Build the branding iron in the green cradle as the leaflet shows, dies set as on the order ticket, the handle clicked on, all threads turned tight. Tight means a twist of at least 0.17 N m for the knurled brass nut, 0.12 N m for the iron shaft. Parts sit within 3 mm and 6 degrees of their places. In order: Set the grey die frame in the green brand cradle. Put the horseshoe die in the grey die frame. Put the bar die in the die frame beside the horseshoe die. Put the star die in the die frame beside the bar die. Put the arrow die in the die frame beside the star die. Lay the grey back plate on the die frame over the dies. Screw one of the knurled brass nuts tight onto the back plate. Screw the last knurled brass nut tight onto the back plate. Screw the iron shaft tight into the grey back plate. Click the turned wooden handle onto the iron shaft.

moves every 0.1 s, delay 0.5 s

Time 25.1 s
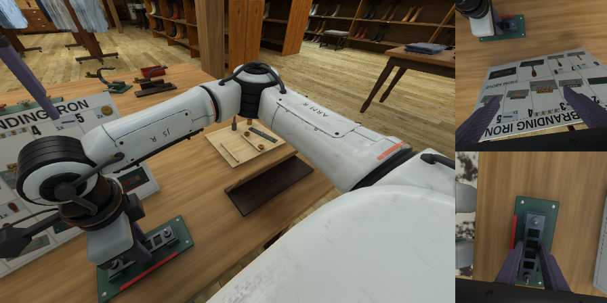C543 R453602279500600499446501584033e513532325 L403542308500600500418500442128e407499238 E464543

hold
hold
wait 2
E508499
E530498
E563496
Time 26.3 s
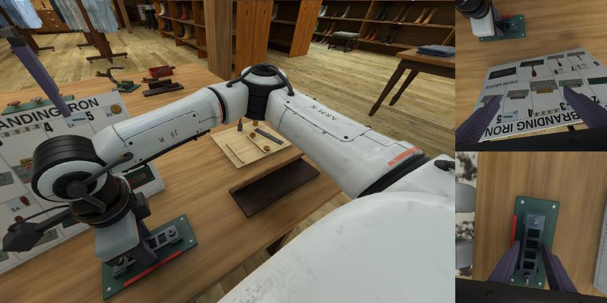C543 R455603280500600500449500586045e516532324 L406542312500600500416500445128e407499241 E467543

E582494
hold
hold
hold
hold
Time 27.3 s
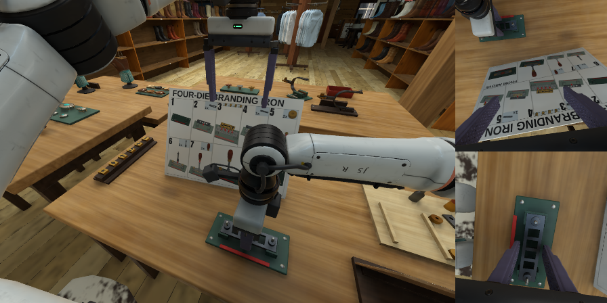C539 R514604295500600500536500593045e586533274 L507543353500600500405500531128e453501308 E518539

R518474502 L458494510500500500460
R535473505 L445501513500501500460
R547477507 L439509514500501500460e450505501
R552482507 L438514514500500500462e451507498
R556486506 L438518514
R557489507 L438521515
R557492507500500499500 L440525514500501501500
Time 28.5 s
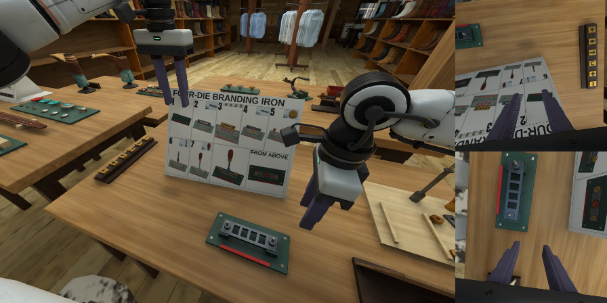C539 R548587299499600500536500593045e609527259 L461550364500600500405500532044e419506308 E518539

R512505502 L448539512
L451542512
L456546511
L463546509
L475538506
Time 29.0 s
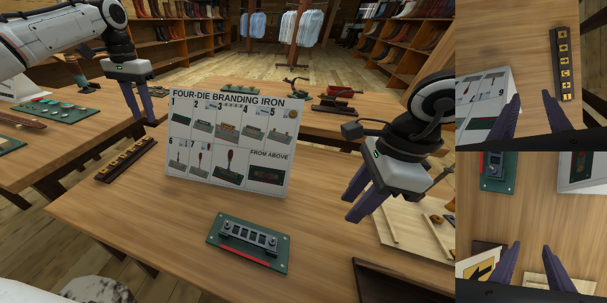C539 R573587302499600500536500593045e620530245 L430567372500600500406500533044e403515304 E518539

L486527503e498506500
L494514501e499502501
L498503501
hold
hold
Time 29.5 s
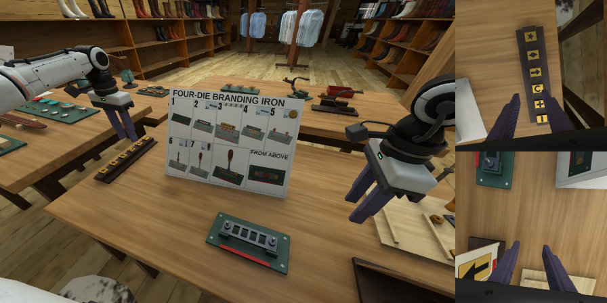C539 R575588302500600500536500593045e621530244 L408589377500600499406501534044e396527303 E518539

hold
L500500500
L500505501
L500513502500501500500
L501517502
L501516501
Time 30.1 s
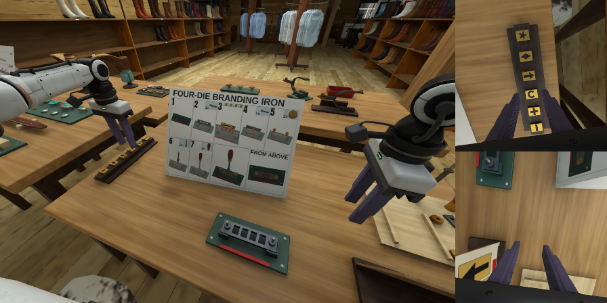C539 R575588302500600500536500593045e621530244 L404596378500600500406500534044e396529303 E518539

L500511500500500501476
L500506500
L500502500
hold
hold
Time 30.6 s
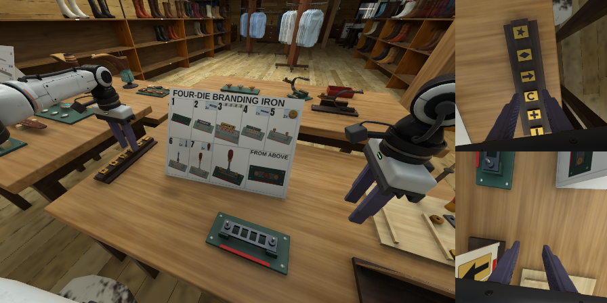C539 R575588302500600500536500593045e621530244 L404601378500600500406500535044e396531304 E518539

hold
hold
L500500500500500500492
hold
hold
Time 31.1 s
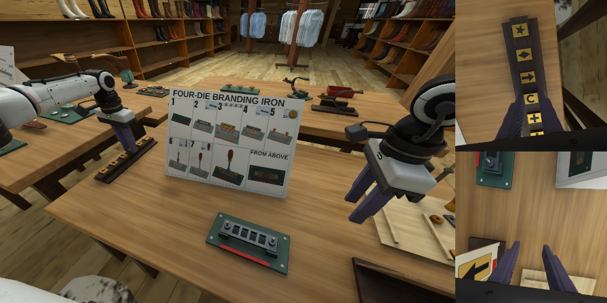C539 R575588302500600500536500593045e621530244 L404604378499600500406499535026e396532304 E518539

L500491500
L502481498
L515474489500503499500
L529473478500507499500
L540476469500514500500e483489484
L546481463499520500500e486490485
L549485460499523500500
L550488460499524500500
L550490460498525499500
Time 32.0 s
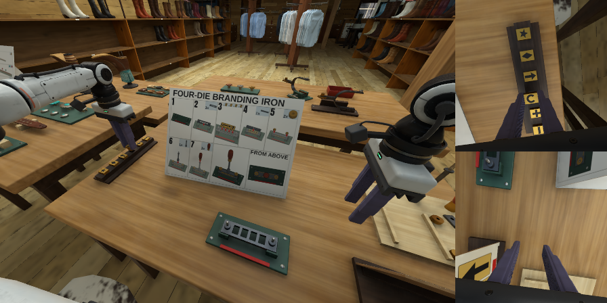C539 R575588302500600500536500593045e621530244 L406597376500600500407500536026e395530302 E518539

L551492460498525499500
L551494460499525500500e509491506
L552495460499525500500e513489509
L552496460499526499500e516489511
L552497460499526499500
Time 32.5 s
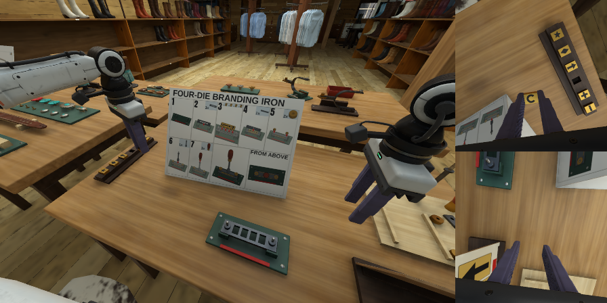C539 R575588302500600500536500593045e621530244 L430587357499600501425498566026e388526295 E518539

L551499460499525500500
L551500460499525500500
L552502460499525499500
L551503460499524499500e541490518
L551506460499524500500e546490517
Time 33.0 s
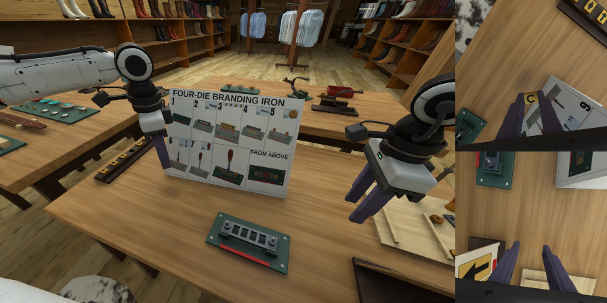C539 R575588302500600500536500593045e621530244 L455584338499600501459499591026e393521299 E518539

L550509461499523500500e550494516
L545515465499517499500e548500513
L537520471499509499500e542503509
L522523483500504499500
L508522494
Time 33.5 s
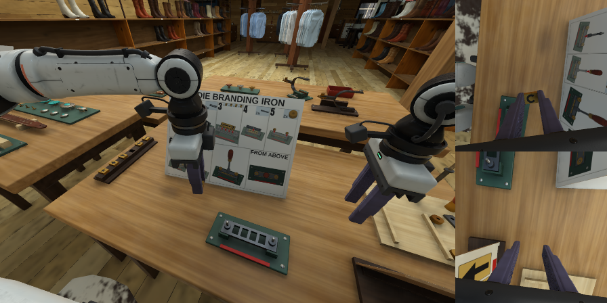C539 R575588302500600500536500593045e621530244 L485584314499600501510499600026e411516309 E518539

L501514500
hold
hold
hold
hold
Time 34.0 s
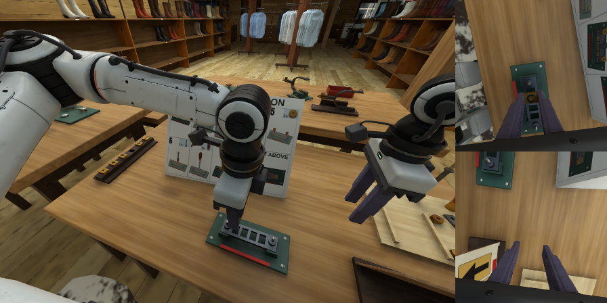C539 R575588302500600500536500593045e621530244 L505592297498600501535500593026e434516315 E518539

hold
L499504500
L498508500
L498510500
L499510500
L500510500
L500508500
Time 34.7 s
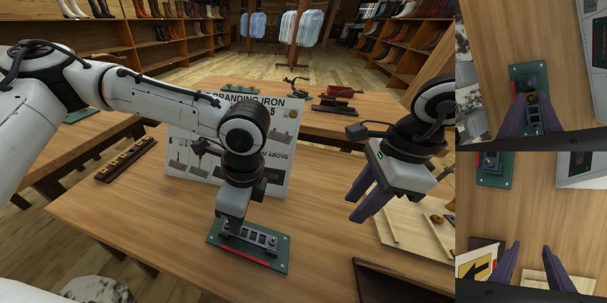C539 R575588302500600500536500593045e621530244 L506596297499600501535500593026e434518315 E518539

hold
hold
hold
L500501500500500500512
hold
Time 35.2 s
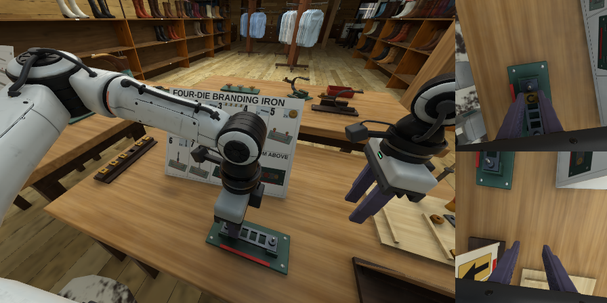C539 R575588302500600500536500593045e621530244 L505601297499600501535500594026e434520316 E518539

hold
hold
hold
hold
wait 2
L499488500
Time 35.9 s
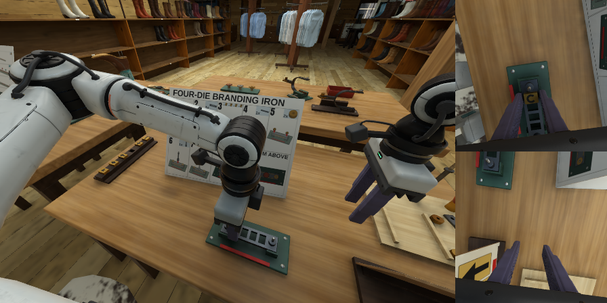C539 R575588302500600500536500593045e621530244 L505602297499600501535499594038e434521316 E518539

L496475501
L481468504e475485493
L466469507499500500500e460487489
L465480508e460494489
L474493506
L486499503
hold
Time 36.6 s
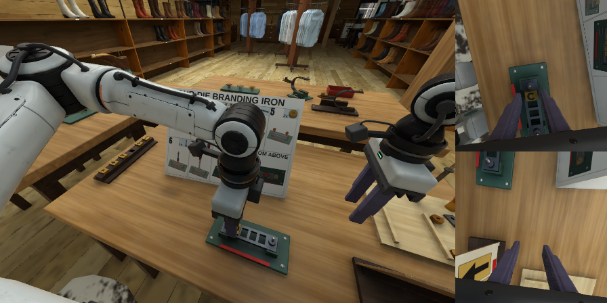C539 R575588302500600500536500593045e621530244 L504595298499600501535499593038e433519315 E518539

L500500500500500500500
hold
B500500499
B503500489
B508500474
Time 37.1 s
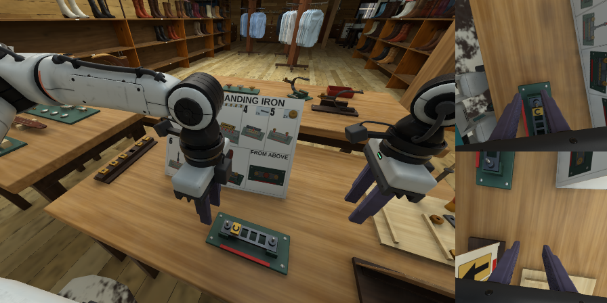C539 R575588302500600500536500593045e621530244 L490588301500600500535500594038e416516311 E518539

R502501500 B512500463
B512500465
R500500499 B507500479
B502500486
B499500478
B499500462
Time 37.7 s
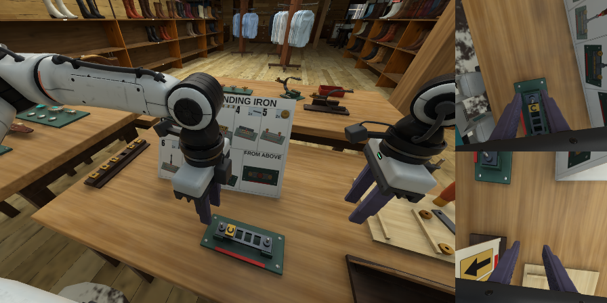C539 R575588302500600500536500593045e620530245 L490588301500600500535500594038e414517309 E518539

B500499453
B500499455
B500500468
B500501486
R499500501
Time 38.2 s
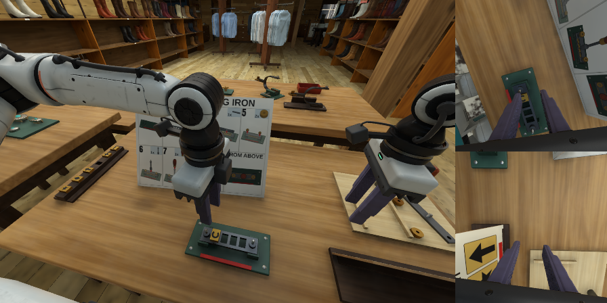C539 R575588302500600500536500593045e621530246 L490588301500600500535500594038e415516310 E518539

R499500501
hold
hold
L498489501
L492478503500499500506
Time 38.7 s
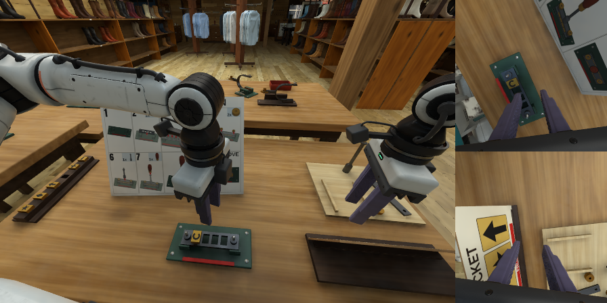C539 R575588302500600500536500593045e621530243 L490588301500600500535500594038e416516311 E518539

L474477510500495500500
L454482517500490500500
L441488520500483500500e445510470
L438492521500477501500e447513466
L438496521500473501500e452518464
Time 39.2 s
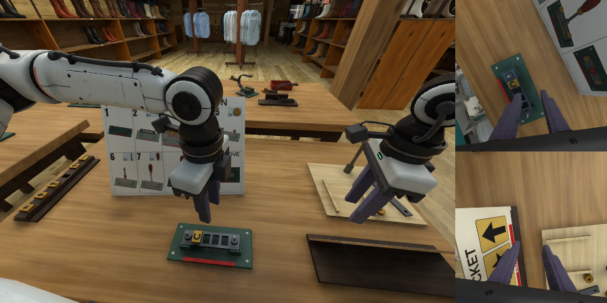C539 R575588302500600500536500593045e621530244 L490585301500600500535500594038e416516310 E518539

L437499522500473501500e458520463
L436500522500473501500
L437501522500473501500
L438503523500473501500
L438505524500473501500
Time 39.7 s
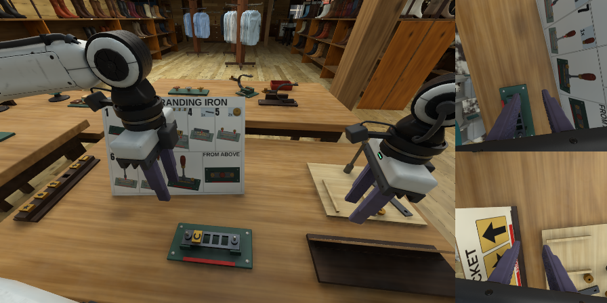C539 R575588302500600500536500593045e621530244 L463577311501600500507500600044e392519298 E518539

L438506525500472502500
L438507526500473502500
L439508527500473501500
L439509528500473501500
L440510530501473502500
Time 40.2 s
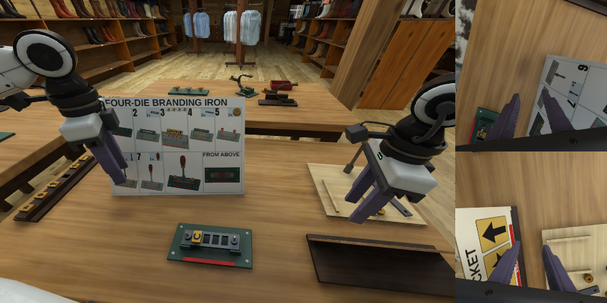C539 R575588302500600500536500593045e621530244 L429578322501600500458501591044e374531279 E518539

L442512532501473502500
L444515535501473502500
L447517538501473502500
L455519540501477501500e517488530
L464521541501482501500e523487537
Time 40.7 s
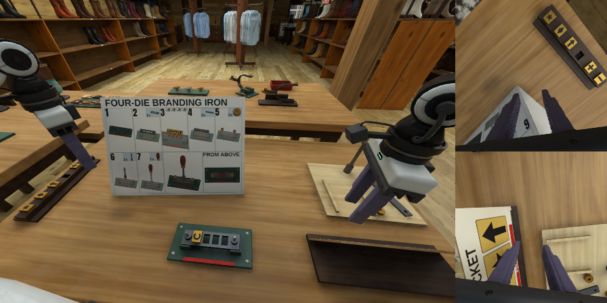C539 R575588302500600500536500593045e621530244 L400582335502600499422502563044e369536270 E518539

L475518537501488502500
L487515529
L495509518501498502500
hold
hold
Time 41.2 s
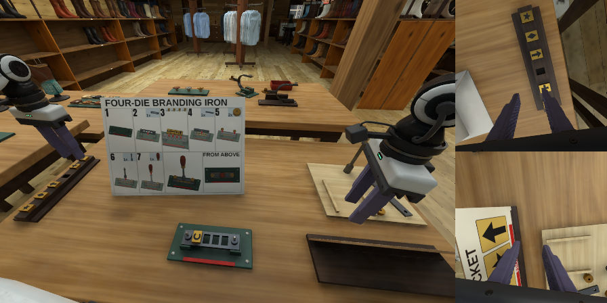C539 R575588302500600500536500593045e621530244 L370591355502600499401502516044e374534280 E518539

hold
hold
hold
L500509502
L500516503500501501500
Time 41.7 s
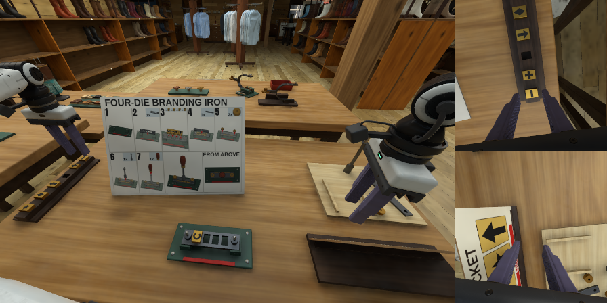C539 R575588302500600500536500593045e621530244 L365596365501600499400501508044e384531293 E518539

L500517502
L500514501501500500476
L500509500
hold
hold
L500500500
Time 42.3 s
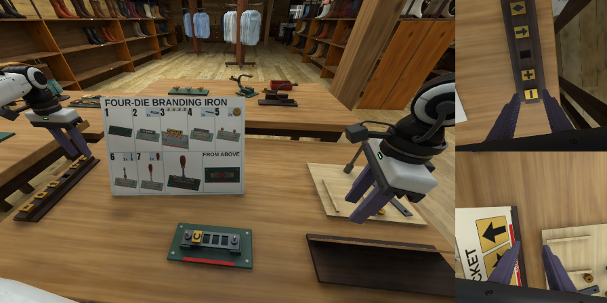C539 R575588302500600500536500593045e621530244 L365600366499600500400499509044e385533294 E518539

hold
L500500500500500500492
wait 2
L500491500
L501482497
L505479485500502500500
L510482470500504500500
L521484461500509499500
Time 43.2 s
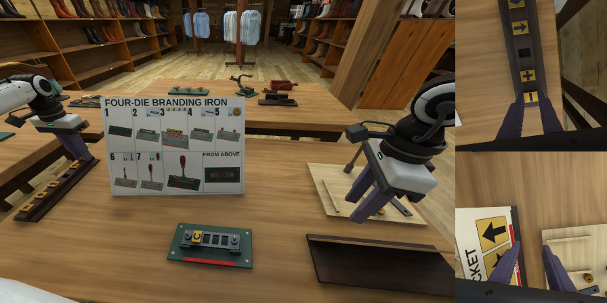C539 R575588302500600500536500593045e621530244 L365604366499600501400499509026e384534293 E518539

L533485459499514499500
L542487460499518500500
L548489461499521499500
L552491463498522499500
L554493465498522499500
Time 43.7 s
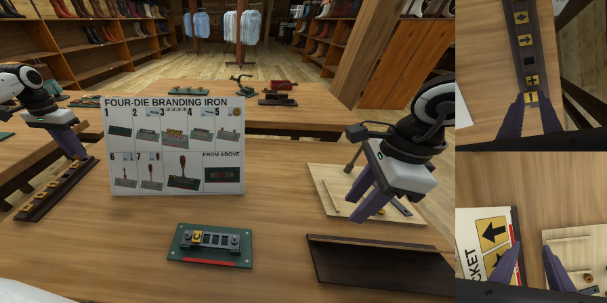C539 R575588302500600500536500593045e621530244 L367596360499600501401499512026e377533285 E518539

L555495468498522499500
L557496470499522499500
L558497470499522499500
L558497471499523499500
L558499472498523499500
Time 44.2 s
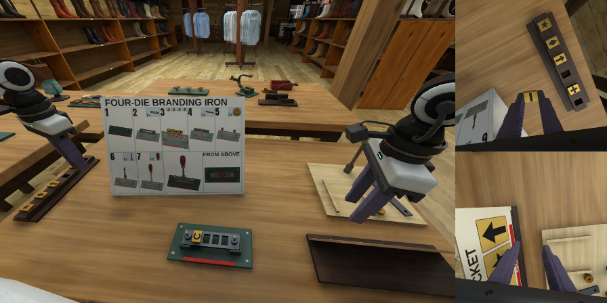C539 R575588302500600500536500593045e621530244 L389589339499600502410498544026e368538268 E518539

Re499500500 L559500473498522499500e512486526
L560500474499522499500e517481531
L560500475499522499500e521479535
L560503475498522499500e527478539
L560504475499522499500e536477542
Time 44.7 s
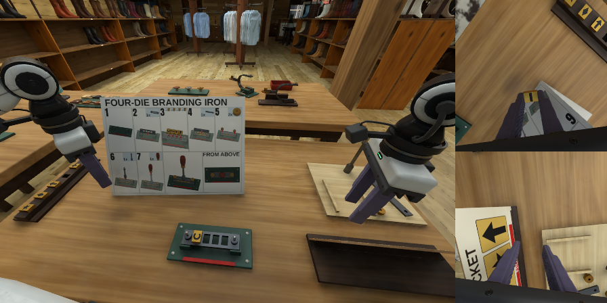C539 R575588302500600500536500593045e621530244 L419587322499600502435498576026e369537269 E518539

L561506475499522499500e542478543
L561507475499522499500e551481543
L558510476498519499500e556485539
L554512477499515499500e556490533
L543514481499509498500e547496523
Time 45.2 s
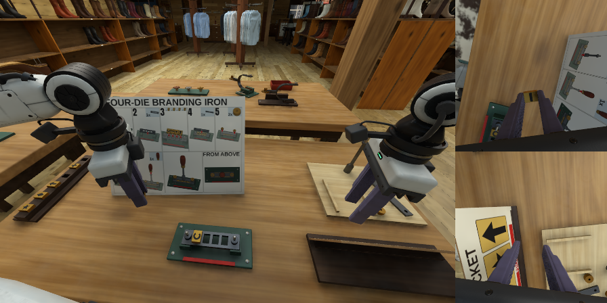C539 R575588302500600500536500593045e621530244 L450587308499600501471499596026e379528286 E518539

L529514487499504498500
L515511493
L506505497
hold
hold
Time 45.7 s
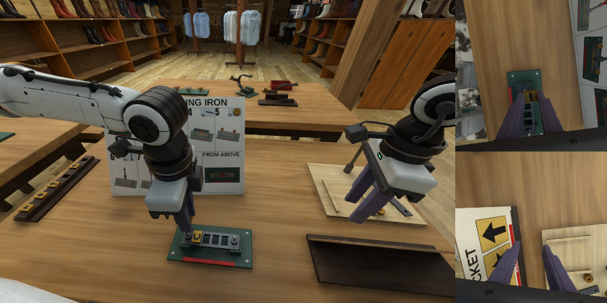C539 R575588302500600500536500593045e621531244 L480592296499600501506499600026e407518307 E518539

L500501500
L500505500500501501500
L500508500500501502500
L500510500
L500510500
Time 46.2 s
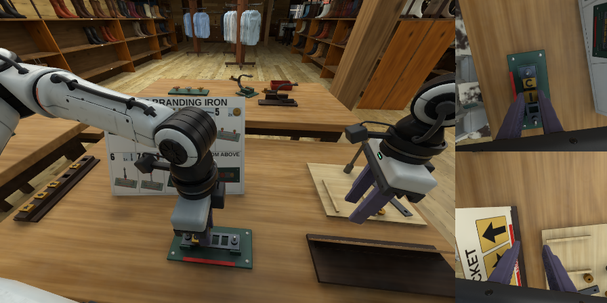C539 R575588302500600500536500593045e621531244 L488596292501600500510500600026e416519311 E518539

L500509500
L500507500
L500504500
hold
hold
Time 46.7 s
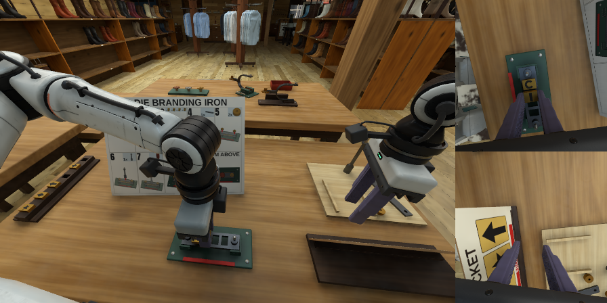C539 R575588302500600500536500593045e621531244 L488600292499600500511500599026e417520312 E518539

L500501500499500500512
hold
hold
hold
hold
hold
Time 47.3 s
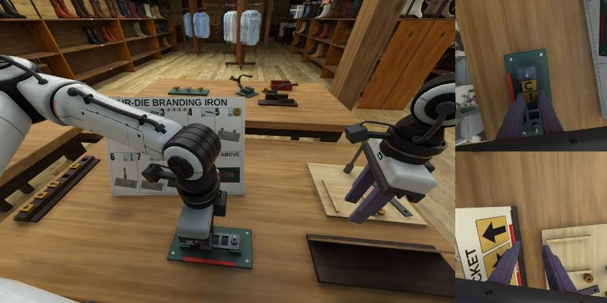C539 R575588302500600500536500593045e621531244 L488602292499600500511500599026e418521313 E518539

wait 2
L500490500
L500480502
L502472510
L505469518e497485495
L505477520500500499500
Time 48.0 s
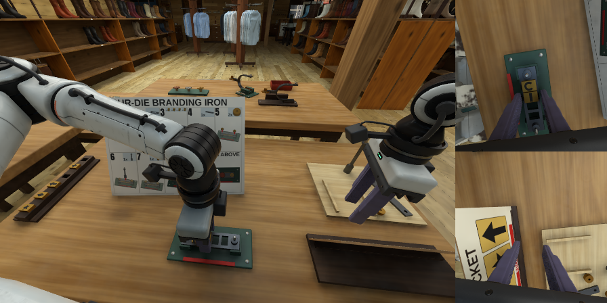C539 R575588302500600500536500593045e621531244 L488603292499600499511501599038e418522313 E518539

L504488518
L502496511501500500500
hold
hold
hold
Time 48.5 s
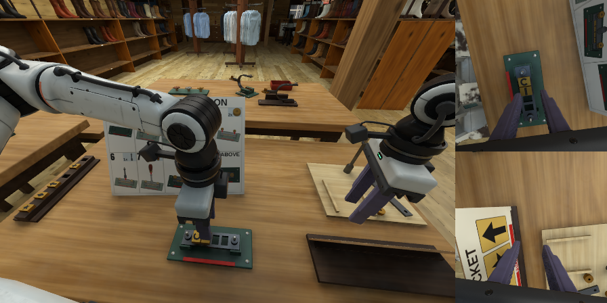C539 R575588302500600500536500593045e621531244 L489592296499600499510501599038e416517311 E518539

B500500501
B498500509
B494500525
R499500500 B490500542
B488499555
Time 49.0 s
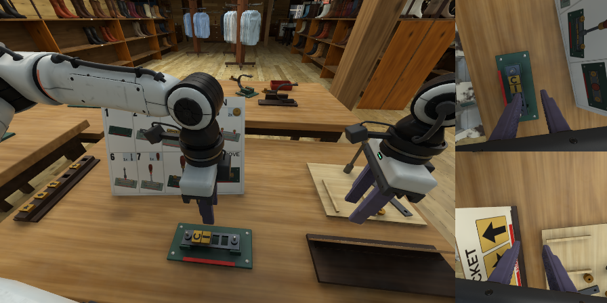C539 R575588302500600500536500593045e621531244 L490588301500600500511500599038e416516311 E518539

R499500501 L499500500 B486499563
B485499567
B486499564
B488499556
B490500543
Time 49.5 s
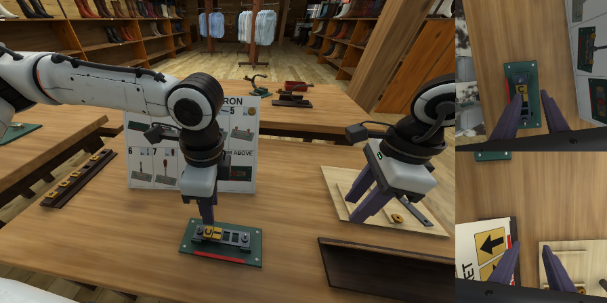C539 R575588302500600500536500593045e622531242 L490588301500600500511500599038e418516313 E518539

B494500528
R500500499
R502500499
hold
L500500500
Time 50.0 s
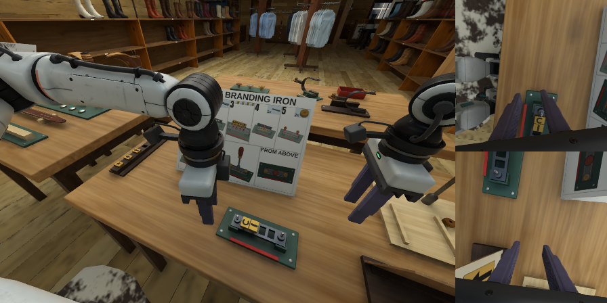C539 R575588302500600500536500593045e622531243 L490588301500600500511500599038e418516312 E518539

R499500500
hold
hold
R500498500 L500498500
R501489500 L498489501
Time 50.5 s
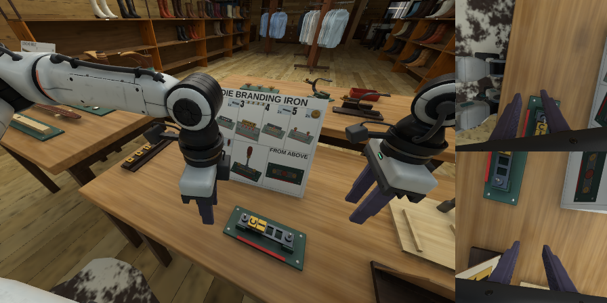C539 R575588302500600500536500593045e621531244 L490588301500600500511500599038e416516311 E518539

R506480498 L493481505500499500506
R525483492 L477483518500494500500
R546492486 L461489531500487500500
R555503483 L452495537500481500500
R552511483 L449500539500477500500e459512477
R539515487 L447503540500475501500e465511477
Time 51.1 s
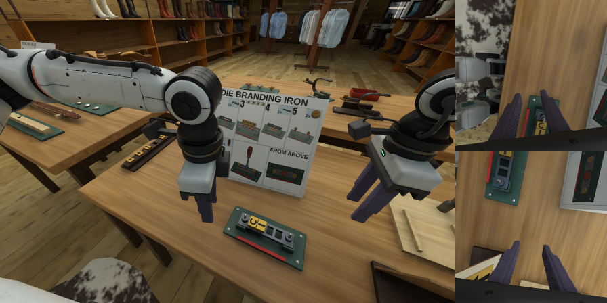C539 R575585302500600500536500593045e621530244 L489585301500600500510500599038e415515310 E518539

R524515492 L447504540500475501500e471513479
R511510496 L448506540500474501500e476512481
L448508540501474501500
L448508540501475501500
L448510540500475501500
